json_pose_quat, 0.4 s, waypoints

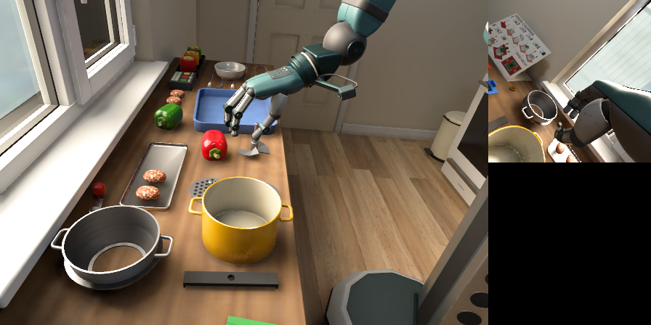R 544 435 279, 27 22 -94, 70 62 34, 31, tips 15 24 124, 21 70 126, 4 70 125. Base. Camera 342 959 583, 30 -78 -56, -91 -40 7
{"arm": {"position": [0.544, 0.435, 0.279], "rotation": [0.078, 0.406, 0.897, 0.157], "gripper": 0.031, "thumb": [0.015, 0.024, 0.124], "index": [0.021, 0.070, 0.126], "middle": [0.004, 0.070, 0.125]}, "base": [0.000, 0.000, 0.000]}

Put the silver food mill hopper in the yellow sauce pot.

{"arm": {"position": [0.662, 0.545, 0.315], "rotation": [0.109, 0.394, 0.887, 0.215], "thumb": [0.015, 0.023, 0.124]}}
